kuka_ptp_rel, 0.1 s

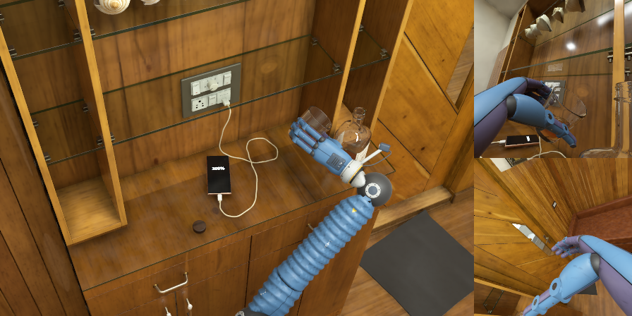R joints 113 43 -56 122 -110 90 -29, 574 -55 555, 51 81 -30, 76 -59 -27, 116, tips 15 -27 139, 23 111 142, 6 111 142, -11 111 137. L joints 30 36 -11 121 -56 -95 96, 689 550 183, 72 65 -23, 41 -67 -62, 79, tips 14 8 143, 22 -86 143, 6 -86 143, -11 -84 138. Torso joints 347. Camera -402 411 1331, 62 19 -76, 33 -94 3

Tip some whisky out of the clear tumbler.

R: PTP_REL {A1 0.05, A2 -0.02, A3 0.02, A4 -0.05, A5 0.03, A6 0.03, A7 -0.02}
L: PTP_REL {A1 -0.87, A2 -0.42, A3 1.23, A4 -0.04, A5 1.59, A6 0.25, A7 2.47}
L: GRIP(64.0)
